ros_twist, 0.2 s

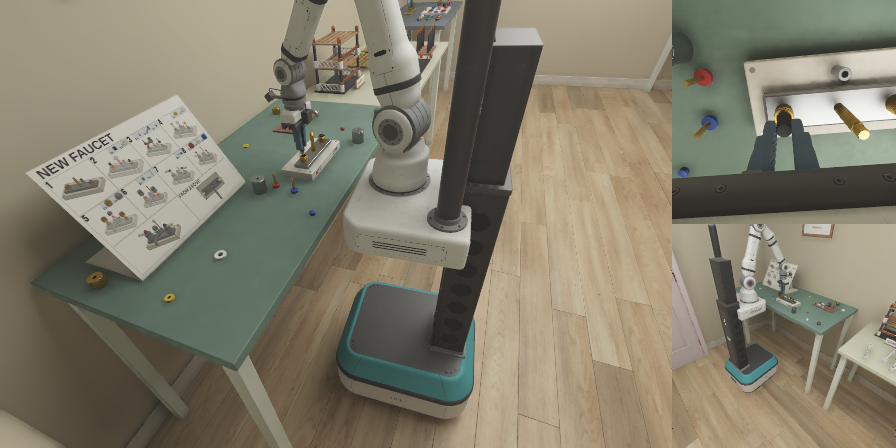R 388 -99 962, 1 0 -100, -8 -100 0, 15. Base. Camera -61 795 1457, 29 -71 -64, -95 -31 -8

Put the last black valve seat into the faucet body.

twist: {linear: {x: -0.002, y: 0.001, z: -0.007}, angular: {x: 0.00, y: 0.00, z: 0.00}}
gripper: {position: 0.011}
cmd_vel: {linear: {x: 0.000, y: 0.000}, angular: {z: 0.00}}
